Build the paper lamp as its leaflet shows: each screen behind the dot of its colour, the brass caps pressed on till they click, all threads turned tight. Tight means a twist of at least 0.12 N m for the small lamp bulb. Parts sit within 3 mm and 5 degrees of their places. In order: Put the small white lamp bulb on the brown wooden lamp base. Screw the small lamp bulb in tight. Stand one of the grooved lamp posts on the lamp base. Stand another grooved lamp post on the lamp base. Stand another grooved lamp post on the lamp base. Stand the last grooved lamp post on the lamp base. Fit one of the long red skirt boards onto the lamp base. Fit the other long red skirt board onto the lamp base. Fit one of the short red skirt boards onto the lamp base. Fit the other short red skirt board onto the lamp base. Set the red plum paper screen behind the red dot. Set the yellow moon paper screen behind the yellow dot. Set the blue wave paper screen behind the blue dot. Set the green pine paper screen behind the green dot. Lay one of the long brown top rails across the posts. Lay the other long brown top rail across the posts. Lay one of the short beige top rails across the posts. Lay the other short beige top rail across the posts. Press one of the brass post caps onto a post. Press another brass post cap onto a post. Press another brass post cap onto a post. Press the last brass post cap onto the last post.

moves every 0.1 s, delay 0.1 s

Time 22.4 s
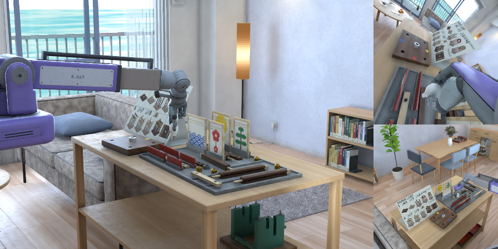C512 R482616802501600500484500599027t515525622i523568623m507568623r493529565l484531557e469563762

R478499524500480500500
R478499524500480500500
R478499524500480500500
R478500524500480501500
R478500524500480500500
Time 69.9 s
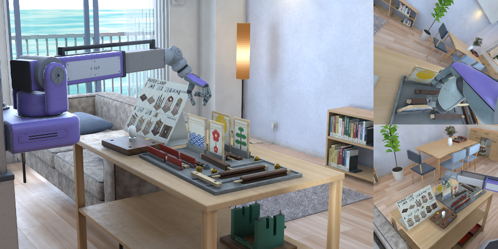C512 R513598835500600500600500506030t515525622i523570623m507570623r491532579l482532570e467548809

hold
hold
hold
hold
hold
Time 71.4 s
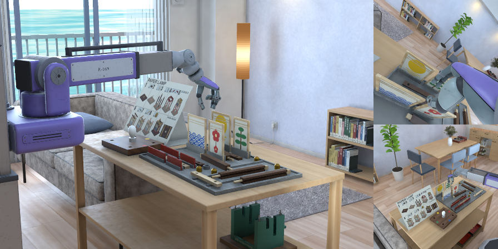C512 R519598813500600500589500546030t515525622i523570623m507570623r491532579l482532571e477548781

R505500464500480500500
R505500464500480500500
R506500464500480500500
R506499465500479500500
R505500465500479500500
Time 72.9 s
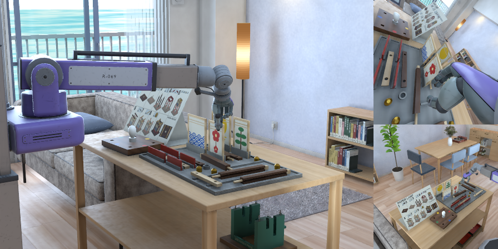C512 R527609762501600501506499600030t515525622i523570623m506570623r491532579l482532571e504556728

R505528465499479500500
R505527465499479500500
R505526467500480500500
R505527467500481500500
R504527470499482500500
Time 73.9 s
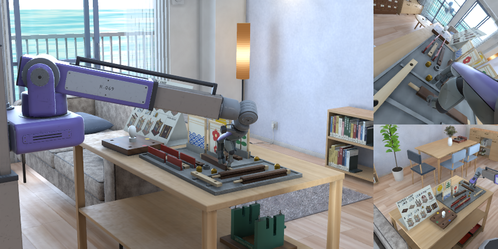C512 R532636735500600501451500587030t515525622i523570623m506570623r491532579l482532571e524580709

R499500499500500500500
hold
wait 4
R499509500
R499518501500499500500
R499523501
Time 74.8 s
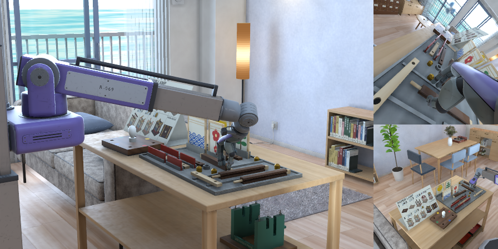C512 R532638735500600500451500587030t515525622i523570623m506570623r491532579l482532571e524582709

R500520501500499500500
R499513500
hold
hold
Rt500503500m500497500
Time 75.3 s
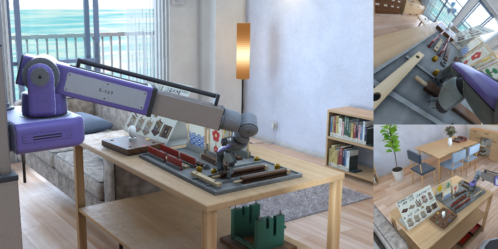C512 R531646736500600500450500586030t515525622i523570623m506570623r491532579l482532571e525589709

Rt500506500i500497500m500494500
hold
Rt500505500i500497500m500494500
Rt500505500i500497500m500494500
Rt500500499i500497500m500499499
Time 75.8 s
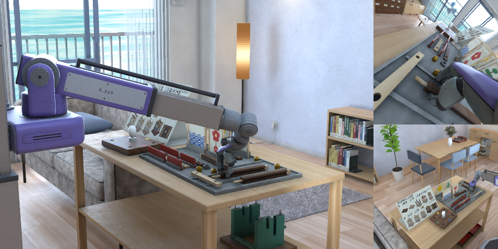C512 R531646736500600500450500586020t515530622i523567623m507564624r491532579l482532571e525589709

Rt500499499i500497500
Ri500496500
hold
Ri500496499
Rt501505499i500499500m500498500r500500498l501500500
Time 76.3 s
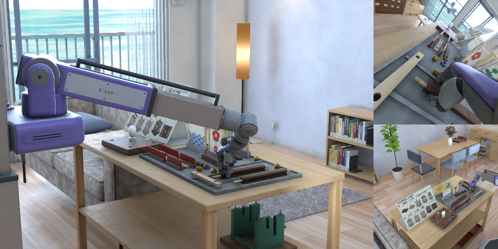C512 R531646736500600500450500586020t515528622i524562623m507564623r491532579l482532571e525589709

Rt501508498m500497499r500499496l501500497
Rl502499496
Ri499497499r500499496
Ri499496499m499496499r500499496l501499496
Rt500505499r500499496
Rr500499496l501500497
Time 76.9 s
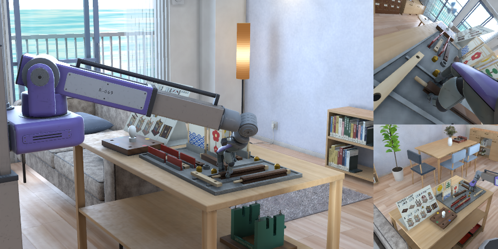C512 R531646736500600500450500586018t515530622i523563623m507564623r492530574l483531566e525589709

Rm500497499r500499496l501500498
R500493500501500499500
R500483500502500496500
R502472500504500493500t501507498i500498500r500500497l500500499
R503465501505500491500
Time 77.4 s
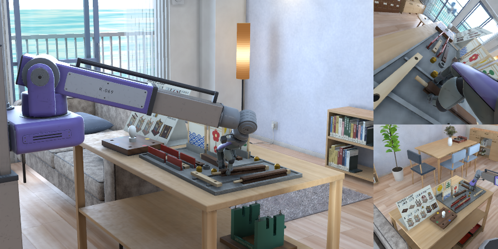C512 R532643736503600502450500586018t515530622i523563623m506563623r492529570l483531562e524587709

R506462503505500491500
R509460505505500491500
R512461507506500490500
R515461509506500490500
R518463510506500490500
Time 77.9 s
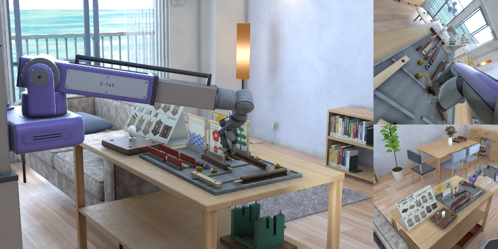C512 R537624739519598511449500586018t515530622i524563623m506563623r492529568l483531561e520572707

R520465511506500490500
R519465511505500491500
R517464510504500493500t500506499
R512463507503500495500
R506461503502500497500
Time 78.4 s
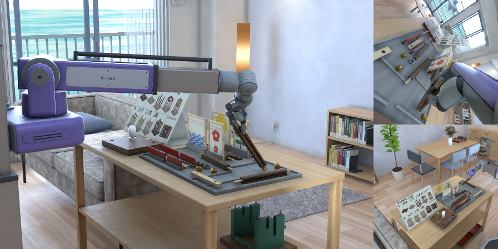C512 R546606744532593519449500586018t515530622i524563623m506563623r492529568l483531561e522558708

R500461500
R495462497
R494472497
R496485498
hold
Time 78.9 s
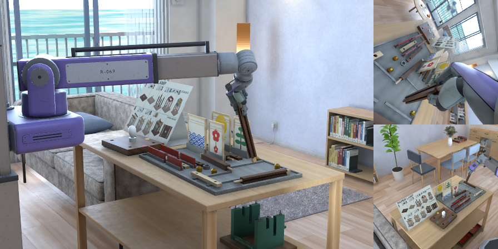C512 R546590744534592520449500586018t515530622i524563623m506563623r492529568l483531561e521544708

R500499499
hold
hold
hold
hold
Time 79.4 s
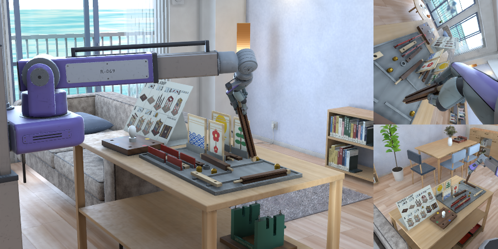C512 R546590744533592520449500586018t515530622i524563623m506563623r492529568l483531561e521543708

hold
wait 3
R493488508
R487476517
R482466525
R480463528500501500500
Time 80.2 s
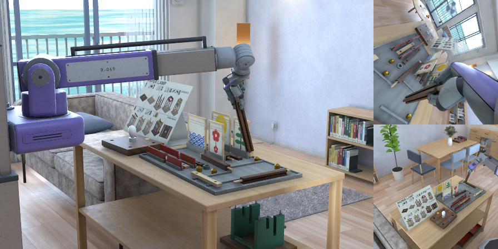C512 R543584748533592520449500586018t515530622i524563623m506563623r492529568l483531561e519540710

R478460531
R477458532
R476458534501500501500
R476459534t499506498
R475464536501501501500
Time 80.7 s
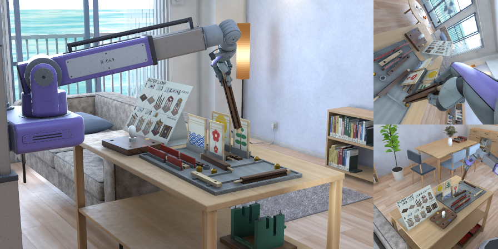C512 R532565764533592519450500587018t515530622i524563623m506563623r492529568l483531561e510524723

R473471538
R469481541501500501500
R467490543501499502500
R465498543500499503500
R464504543500499503500
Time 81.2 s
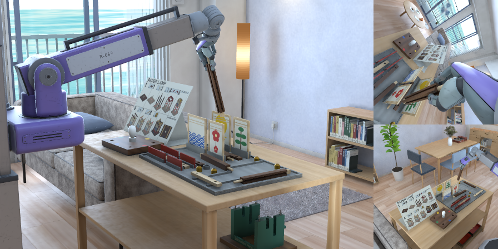C512 R518555784531593519451499587018t514530622i524563623m506563623r492529568l483531561e498514739

R463509543500499503500
R463511543500498503500
R462512543499498503500
R463513541499498503500
R462514542499498503500
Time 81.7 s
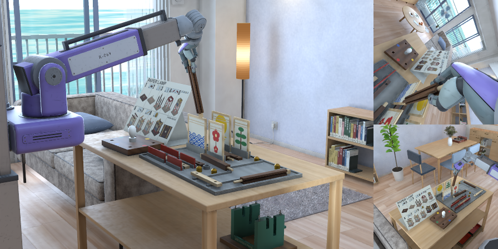C512 R499560806526595518449498586018t514530622i524563623m506563623r492529568l483531561e485517758

R462513542500498504500
R462513542500498504500
R462513541499498503500
R462514541499498503500
R462513542499498503500
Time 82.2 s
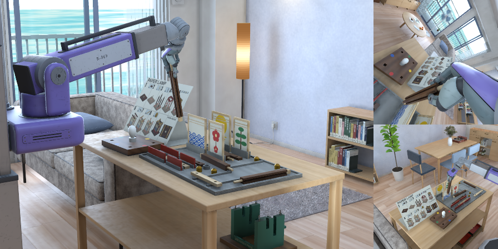C512 R480567827521597516446498584018t514530622i523563623m506563623r492529568l483531561e472523777

R462514542499498504500
R462514542499498504500
R463513541499498503500
R463513542499498503500
R462513542498499503500t501506498
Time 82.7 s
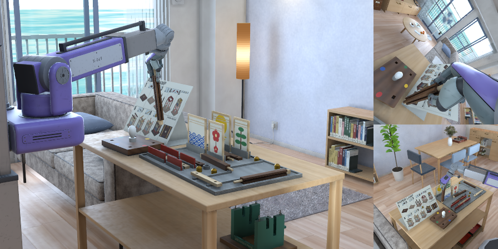C512 R461574848515598513444497583018t514530622i523563623m506563623r492529568l483531561e460528797

R462513542498499503500
R463514541499498503500
R465515539499498503500
R469516535499499503500
R473517529499499502500
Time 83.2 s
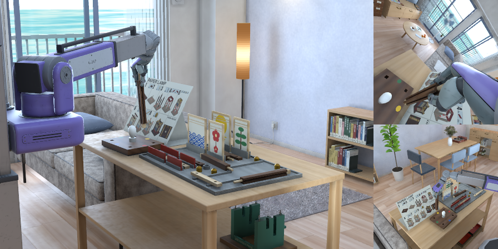C512 R443582868510599510442498581018t515530622i524563623m506563623r492529568l483531561e448534818

R481519521
R488519513500499501500
R494513505
R498505501
hold
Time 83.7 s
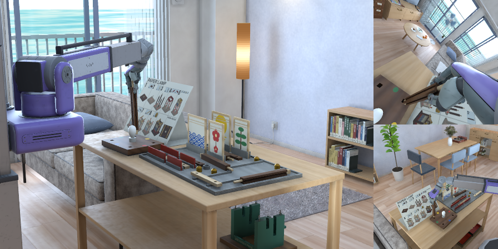C512 R435591877508599508441498581018t515530622i524563623m506563623r492529568l483531561e442542828

hold
hold
hold
hold
hold
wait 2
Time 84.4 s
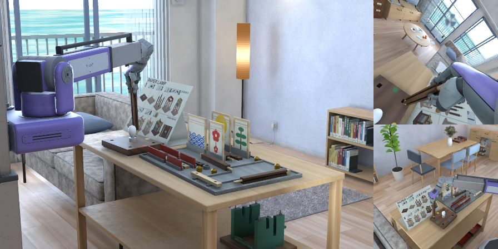C512 R435591877508599509441497581018t515530622i524563623m506563623r492529568l483531561e441542828

hold
R499500498
R497501498
R495502498
R495502498
R497502498
hold
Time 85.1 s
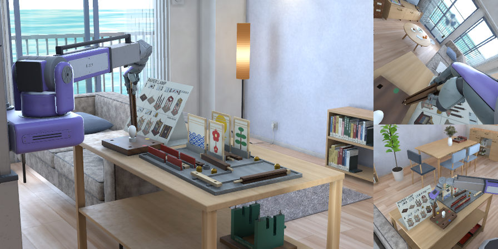C512 R434592876508599509441498581018t515530622i524563623m506563623r492529568l483531561e440543828

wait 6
R499499499
R499500499
hold
R499501498
R500502498
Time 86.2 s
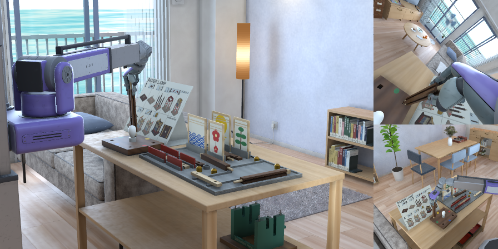C512 R434593876508599509441498581018t515530622i524563623m506563623r492529568l483531561e440544828

R500503499
R501503499500500501500
R502503499
R504503499500501502500
R504504499
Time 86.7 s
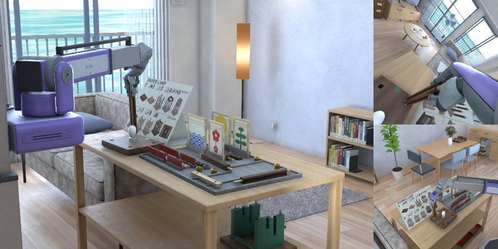C512 R434595876507599509441497581018t515530622i524563623m506563623r492529568l483531561e440546828

R504504499500500502500
R503503500500500502500
R503503500
R501504499
R500504498
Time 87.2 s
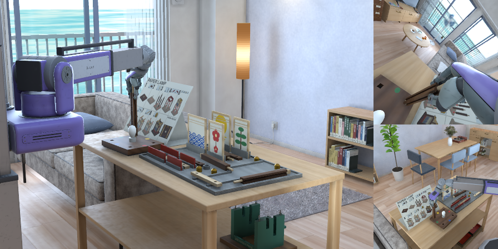C512 R436597877504600508442496581018t515530622i524563623m506563623r492529568l483531561e443548829

R499503498
Rt502506498m500496498
R500498499
hold
hold
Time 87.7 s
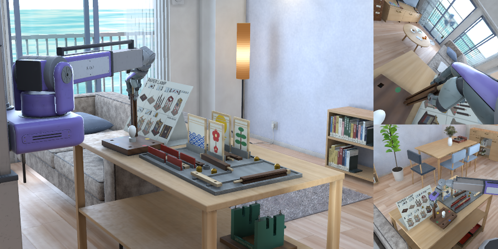C512 R436598877504600508442496581018t516530622i524563623m506563622r492529568l483531561e443549829

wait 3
Rt500504499m500498499
Rt500501500i500499500m500499500r500500499
Rt500499500i500501500m500501500r500500499
Rr499500500
Rt500499500i500502500m500501500r499500500
Rt500499500m500501500r501500500
Rt500496500i500504500m500504500r501500500
